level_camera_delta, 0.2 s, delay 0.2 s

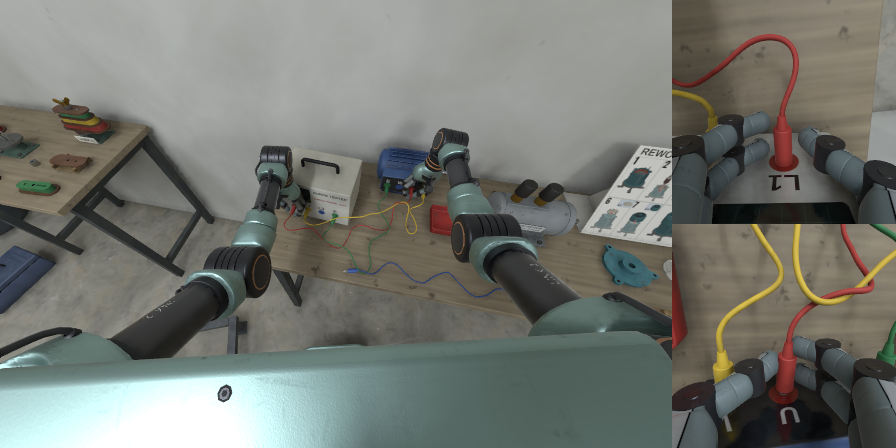R 273 650 542, -17 98 5, -98 -17 12, 6, tips 0 -11 144, 12 12 146, -12 13 146. L -154 664 482, 1 100 2, -94 0 35, 21, tips 0 19 145, 12 -18 146, -12 -19 146. Base. Camera 721, 0 84 54, 100 0 0

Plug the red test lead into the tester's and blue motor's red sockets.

R503499510502500499494t500521489i500485494m500482492 L500500500500500500501t500500500i500500500m500500500 B500500500
